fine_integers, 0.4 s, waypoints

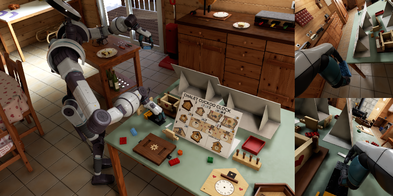R 578 -289 33, 16 11 -98, 60 -80 1, 13, tips 24 34 134, 26 80 135, 9 56 79. L 574 298 352, 1 0 -100, -97 26 -1, 34, tips 22 -24 153, 21 -101 155, 8 -56 78. Base. Camera 446 -1797 1295, 3 82 -58, 99 -10 -9
57835,-28911,3274,-29215,-9715,-2920,1333,2435,3399,13366,2613,7986,13544,884,5558,7901,57400,29805,35239,-19036,24876,-103,3403,2166,-2407,15301,2130,-10098,15463,841,-5601,7847,0,0,0

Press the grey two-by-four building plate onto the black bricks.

57714,-28997,3376,-29239,-9651,-2938,0,2452,3888,13171,2660,7506,13332,881,5562,7936,57408,29824,35239,-19035,24876,-104,1876,2492,-5963,14294,2665,-6411,14674,843,-5538,7906,2,-2,0
